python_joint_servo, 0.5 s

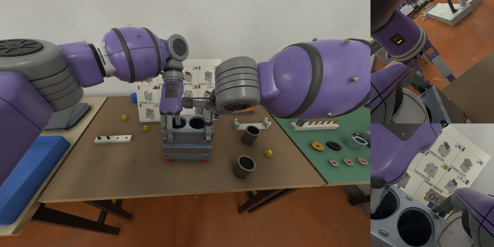R joints 129 40 -96 128 59 -85 92, 477 -72 966, -1 0 -100, 100 -3 -1, 96, tips 15 -13 123, 24 106 124, 6 107 125, -10 40 66. L joints 126 14 -98 67 127 -109 -125, 479 53 963, 0 1 -100, 100 -2 0, 96, tips 15 12 123, 24 -106 124, 6 -106 125, -10 -40 66. Torso joints 382. Base. Head 0 45. Camera 183 0 1264, 71 0 -71, 0 -100 0
right.servo_j([2.255, 0.695, -1.683, 2.228, 1.022, -1.491, 1.603])
right.gripper.move(0.096)
right.move_thumb(0.015, -0.013, 0.123)
right.move_index(0.024, 0.106, 0.124)
right.move_middle(0.006, 0.107, 0.125)
right.move_ring(-0.010, 0.040, 0.066)
left.servo_j([2.201, 0.253, -1.715, 1.171, 2.224, -1.907, -2.182])
left.gripper.move(0.096)
left.move_thumb(0.015, 0.012, 0.123)
left.move_index(0.024, -0.106, 0.124)
left.move_middle(0.006, -0.106, 0.125)
left.move_ring(-0.010, -0.040, 0.066)
torso.move(0.382)
base.move(0.000, 0.000, 0.000)
head.move(0.000, 0.785)

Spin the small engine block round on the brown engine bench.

right.servo_j([2.236, 0.688, -1.729, 2.227, 0.974, -1.465, 1.621])
right.move_index(0.023, 0.105, 0.124)
left.servo_j([2.171, 0.254, -1.723, 1.175, 2.200, -1.882, -2.193])
left.move_thumb(0.015, 0.013, 0.123)
left.move_index(0.024, -0.106, 0.125)
left.move_middle(0.006, -0.107, 0.125)
torso.move(0.383)
head.move(0.000, 0.783)
